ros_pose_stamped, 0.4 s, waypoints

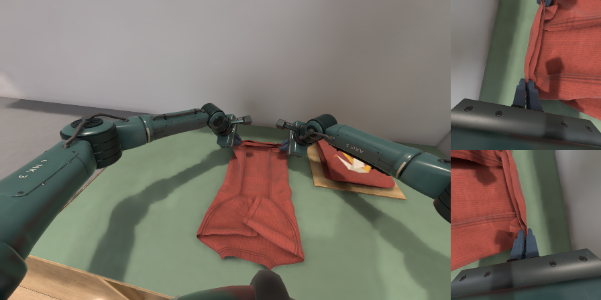R 697 -91 32, 53 31 -79, 83 -1 56, 4. L 693 83 36, 53 -34 -78, -83 0 -56, 4. Base. Head 11 39. Camera 113 17 463, 76 15 -63, 20 -98 0
right_pose: {position: {x: 0.6970, y: -0.0912, z: 0.0320}, orientation: {x: 0.637, y: 0.699, z: 0.312, w: 0.096}}
right_gripper: {position: 0.0040}
left_pose: {position: {x: 0.6932, y: 0.0830, z: 0.0362}, orientation: {x: -0.631, y: 0.701, z: -0.320, w: 0.088}}
left_gripper: {position: 0.0044}
base: {forward: 0.0000, left: 0.0000, turn_left: 0.000}
head: {pan: 0.199, tilt: 0.682}

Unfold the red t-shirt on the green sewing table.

right_pose: {position: {x: 0.6992, y: -0.0907, z: 0.0312}, orientation: {x: 0.635, y: 0.698, z: 0.317, w: 0.100}}
right_gripper: {position: 0.0002}
left_pose: {position: {x: 0.6954, y: 0.0825, z: 0.0358}, orientation: {x: -0.632, y: 0.699, z: -0.322, w: 0.095}}
left_gripper: {position: 0.0001}
